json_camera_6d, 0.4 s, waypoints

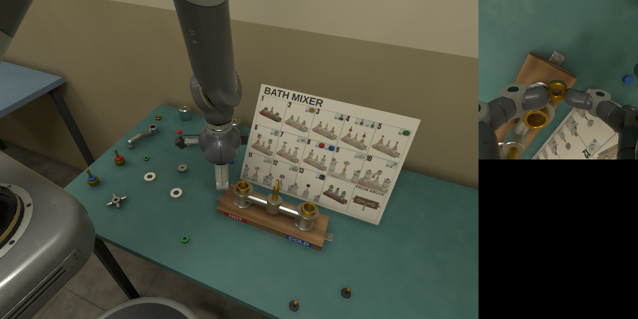R -48 42 738, -2 66 76, -9 -75 65, 16, tips 0 -22 158, 30 95 177, 0 17 160, -30 94 176. Camera 661, 1 -71 -70
{"arm": {"position": [-0.048, 0.042, 0.738], "rotation": [-0.996, 0.059, -0.074, -0.093, -0.753, 0.651], "gripper": 0.016, "thumb": [0.000, -0.022, 0.158], "index": [0.030, 0.095, 0.177], "middle": [0.000, 0.017, 0.160], "ring": [-0.030, 0.094, 0.176]}}

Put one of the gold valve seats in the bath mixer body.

{"arm": {"position": [0.002, 0.038, 0.704], "rotation": [-0.939, 0.234, -0.252, -0.341, -0.716, 0.610], "gripper": 0.001, "thumb": [0.000, -0.015, 0.155], "index": [0.030, 0.094, 0.177], "middle": [0.000, 0.007, 0.155], "ring": [-0.030, 0.094, 0.176]}}
